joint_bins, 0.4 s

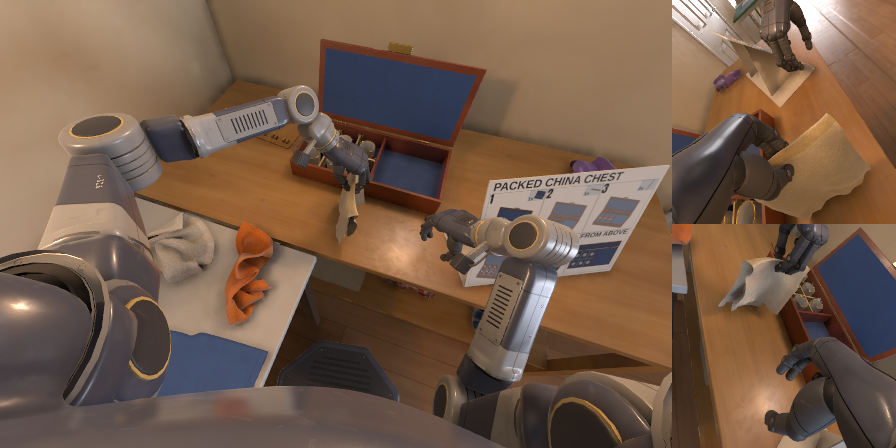R joints 3 5 8 120 25 -97 -37, 405 -176 932, 0 0 -100, 82 58 0, 46, tips 14 16 124, 24 77 125, 7 77 125, -10 40 66, -21 39 60. L joints 29 81 -95 71 114 -59 -59, 523 44 957, 0 0 -100, 0 100 0, 0, tips 15 -44 122, 22 -59 125, 5 -58 124, -10 -43 56, -22 -41 51. Torso joints 631. Base. Head 9 59. Camera 101 11 1477, 51 8 -86, 16 -99 0

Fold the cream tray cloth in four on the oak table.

128 128 128 128 128 128 128 122 128 128 128 128 128 128 128 128 128 128 128 128 128 128 128 128 128 128 128 128 128 128 0 128 128 128 128 128 128 128 128 128 128 128 128 128 128 128 128 128 128 128 128 128
